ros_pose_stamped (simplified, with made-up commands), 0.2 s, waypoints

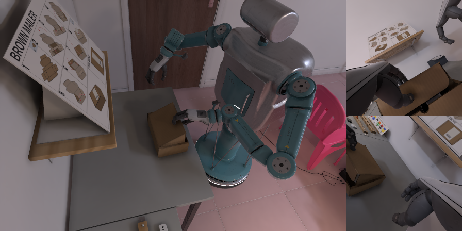R 477 -231 164, -5 0 -100, 99 10 -5, 45, tips 15 17 124, 21 77 125, 4 77 125. L 489 22 115, 50 -40 -76, -79 15 -60, 30, tips 16 -26 123, 21 -70 125, 4 -73 125. Base. Camera 859 518 822, -38 -56 -73, -87 48 9
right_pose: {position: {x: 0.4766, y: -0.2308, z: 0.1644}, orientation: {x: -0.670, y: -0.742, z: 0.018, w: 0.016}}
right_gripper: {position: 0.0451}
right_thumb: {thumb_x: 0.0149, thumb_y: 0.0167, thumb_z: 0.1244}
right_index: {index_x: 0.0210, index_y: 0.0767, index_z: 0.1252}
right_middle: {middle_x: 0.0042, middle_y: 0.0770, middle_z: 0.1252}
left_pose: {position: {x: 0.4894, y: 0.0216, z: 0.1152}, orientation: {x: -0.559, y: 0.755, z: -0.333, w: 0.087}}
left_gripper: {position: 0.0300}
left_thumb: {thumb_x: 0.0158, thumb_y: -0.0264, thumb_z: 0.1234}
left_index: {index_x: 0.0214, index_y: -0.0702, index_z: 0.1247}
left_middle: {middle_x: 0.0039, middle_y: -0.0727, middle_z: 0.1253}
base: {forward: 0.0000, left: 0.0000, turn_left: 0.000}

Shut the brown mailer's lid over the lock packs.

right_pose: {position: {x: 0.4770, y: -0.2308, z: 0.1643}, orientation: {x: -0.670, y: -0.742, z: 0.018, w: 0.016}}
right_gripper: {position: 0.0452}
right_thumb: {thumb_x: 0.0151, thumb_y: 0.0164, thumb_z: 0.1244}
right_index: {index_x: 0.0210, index_y: 0.0768, index_z: 0.1249}
right_middle: {middle_x: 0.0041, middle_y: 0.0774, middle_z: 0.1252}
left_pose: {position: {x: 0.4873, y: 0.0217, z: 0.1058}, orientation: {x: -0.549, y: 0.751, z: -0.351, w: 0.107}}
left_gripper: {position: 0.0152}
left_thumb: {thumb_x: 0.0153, thumb_y: -0.0299, thumb_z: 0.1228}
left_index: {index_x: 0.0214, index_y: -0.0671, index_z: 0.1247}
left_middle: {middle_x: 0.0039, middle_y: -0.0703, middle_z: 0.1250}
base: {forward: 0.0001, left: 0.0002, turn_left: 0.000}
